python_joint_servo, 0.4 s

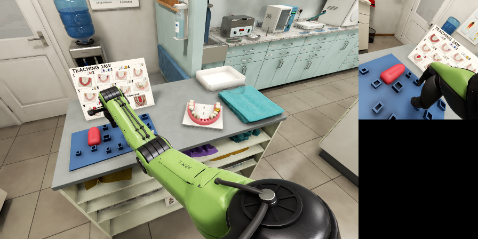R joints 55 4 52 -70 5, 750 -199 131, 0 1 -100, 99 -12 0, 20, tips 15 23 124, 15 71 125, 6 44 74, -10 40 66. Torso joints 781. Base. Head -42 42. Camera 112 -56 663, 55 -50 -67, -67 -74 0
arm.servo_j([0.957, 0.064, 0.906, -1.218, 0.085])
arm.gripper.move(0.020)
arm.move_thumb(0.015, 0.023, 0.124)
arm.move_index(0.015, 0.071, 0.125)
arm.move_middle(0.006, 0.044, 0.074)
arm.move_ring(-0.010, 0.040, 0.066)
torso.move(0.781)
base.move(0.000, 0.000, 0.000)
head.move(-0.732, 0.732)

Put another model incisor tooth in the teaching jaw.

arm.servo_j([0.942, 0.068, 0.943, -1.237, 0.086])
arm.gripper.move(0.019)
arm.move_thumb(0.014, 0.022, 0.124)
base.move(-0.010, 0.000, -0.033)
